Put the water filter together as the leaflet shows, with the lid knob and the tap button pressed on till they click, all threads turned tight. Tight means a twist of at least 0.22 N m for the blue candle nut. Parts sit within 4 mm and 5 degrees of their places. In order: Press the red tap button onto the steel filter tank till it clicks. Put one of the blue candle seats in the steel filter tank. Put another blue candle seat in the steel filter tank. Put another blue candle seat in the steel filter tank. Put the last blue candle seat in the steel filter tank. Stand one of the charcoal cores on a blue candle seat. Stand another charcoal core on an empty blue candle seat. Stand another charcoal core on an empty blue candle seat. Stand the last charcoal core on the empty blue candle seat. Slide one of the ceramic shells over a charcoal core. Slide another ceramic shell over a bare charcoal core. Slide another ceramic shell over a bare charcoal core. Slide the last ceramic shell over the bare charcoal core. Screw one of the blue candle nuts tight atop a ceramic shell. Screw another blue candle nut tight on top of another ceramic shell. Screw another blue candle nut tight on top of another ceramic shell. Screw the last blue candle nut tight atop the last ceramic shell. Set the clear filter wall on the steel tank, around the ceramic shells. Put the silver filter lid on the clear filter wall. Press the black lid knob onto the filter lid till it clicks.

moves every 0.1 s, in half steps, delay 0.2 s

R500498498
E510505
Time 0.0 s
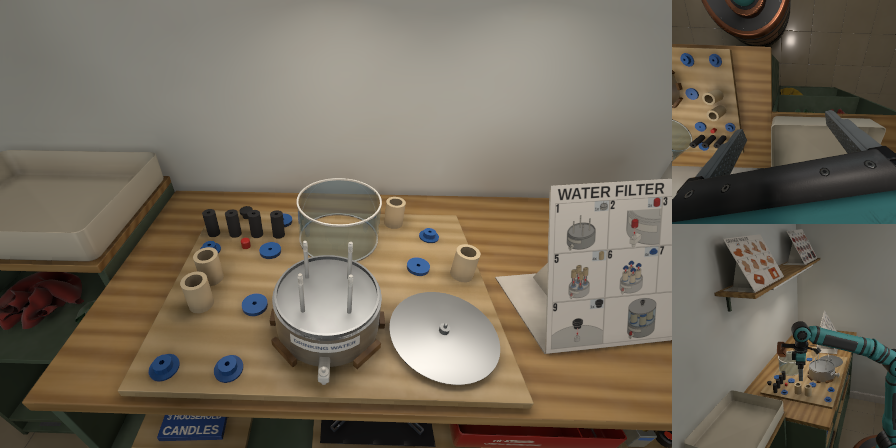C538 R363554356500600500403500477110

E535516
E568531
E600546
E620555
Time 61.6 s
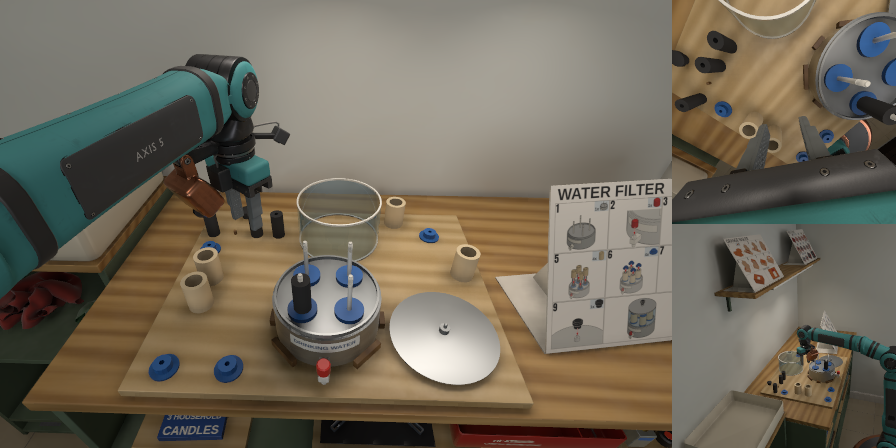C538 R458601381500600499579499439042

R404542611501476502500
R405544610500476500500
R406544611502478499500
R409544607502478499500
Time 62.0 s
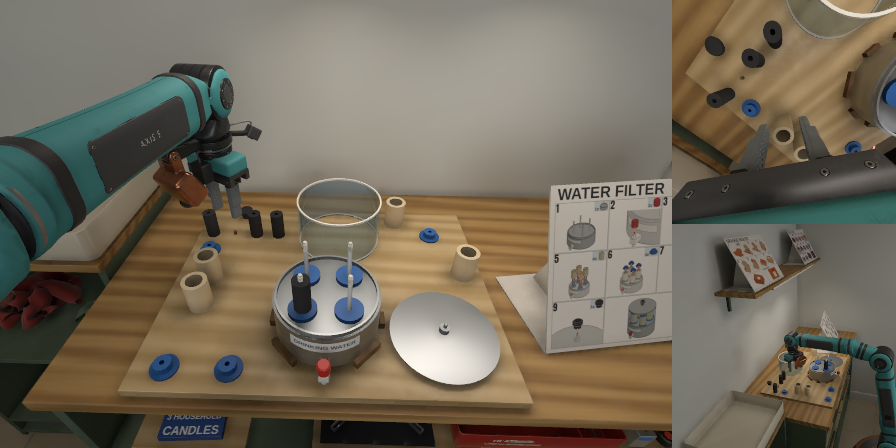C538 R444608399500600499586500449042

R416546598503480501500
R436546574501484502500
R458546548501490502500
R477534523
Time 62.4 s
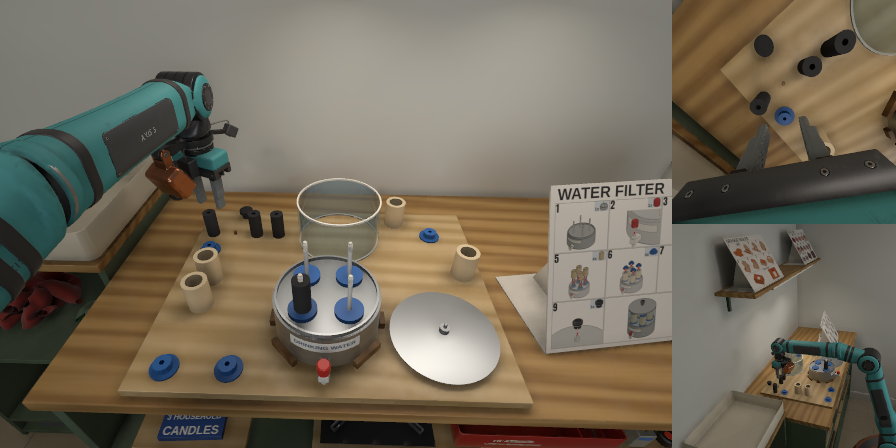C538 R430615416501600500592499460042

hold
hold
hold
hold
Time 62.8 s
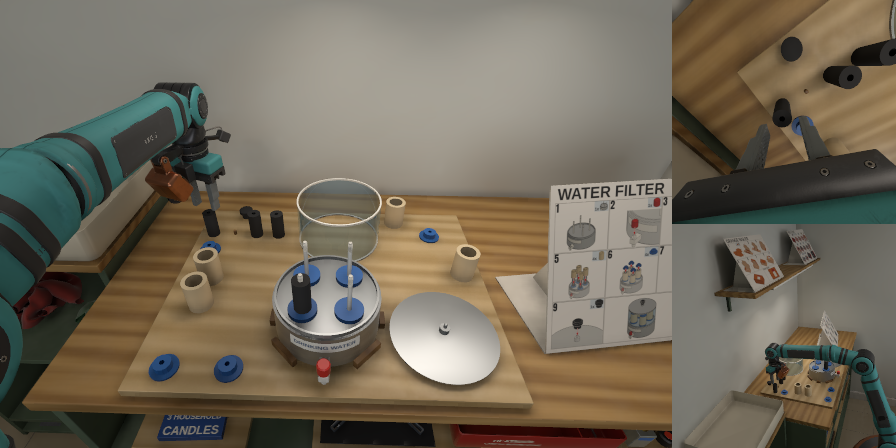C538 R426621420500600500593500463042

R499516498
R500532500
R500544500
R498544501
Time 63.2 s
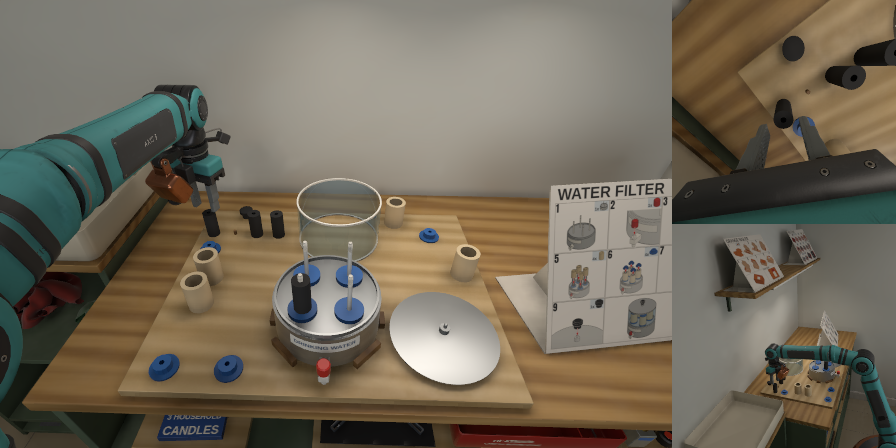C538 R426622420500600500593500463042

R499536498
R499526498
R499514498
hold
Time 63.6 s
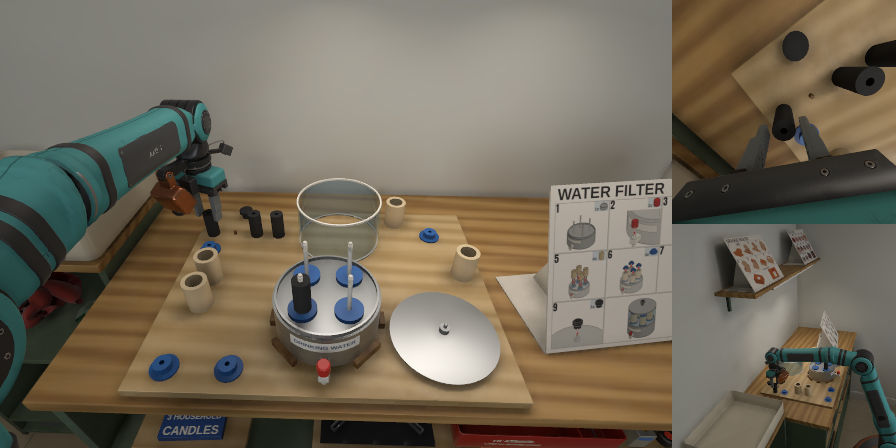C538 R426630421500600500593500463042

hold
R499498498500500500480
hold
hold
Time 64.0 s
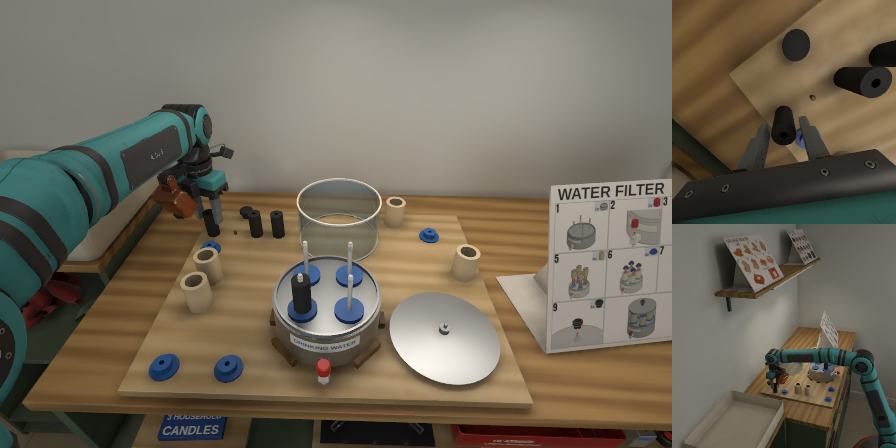C538 R426631421500600500593500463042

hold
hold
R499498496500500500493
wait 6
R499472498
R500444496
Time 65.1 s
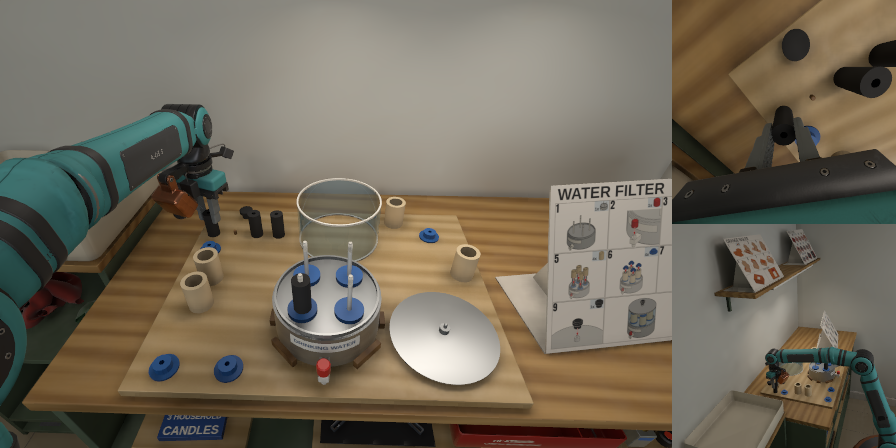C538 R426631421500600500593500463027

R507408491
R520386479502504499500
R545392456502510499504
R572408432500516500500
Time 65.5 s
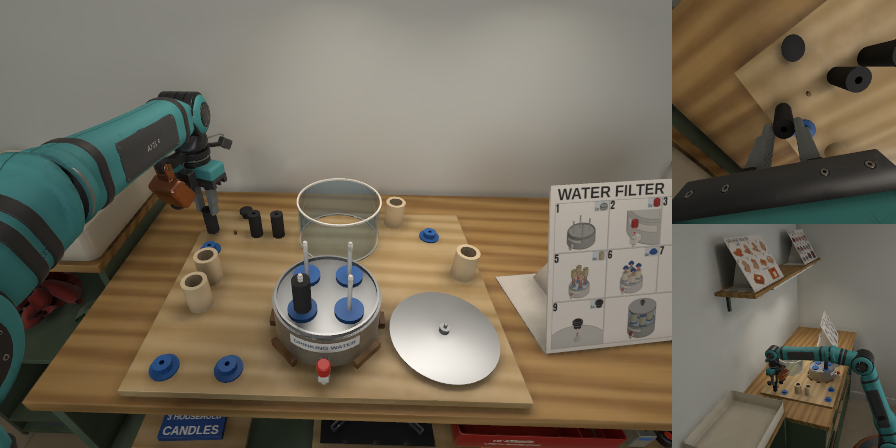C538 R427620420500600500593500462028

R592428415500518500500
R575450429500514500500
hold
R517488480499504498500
